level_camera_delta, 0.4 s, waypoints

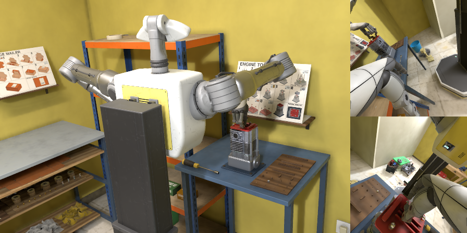R 291 576 1531, 9 100 -4, -47 1 -88, 6, tips 17 35 122, 18 67 124, 7 47 80, -11 44 71. L -192 701 1605, 0 100 0, -93 0 36, 74, tips 9 10 133, 16 -112 134, 6 -47 81, -11 -43 72. Base. Camera 817, -2 31 95, 100 8 0

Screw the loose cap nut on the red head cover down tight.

R499500499490403501499t500499501i501500500m500500500r500500500 L500500500500500500501t500500500i500500500m500500500r500500500 B500500500
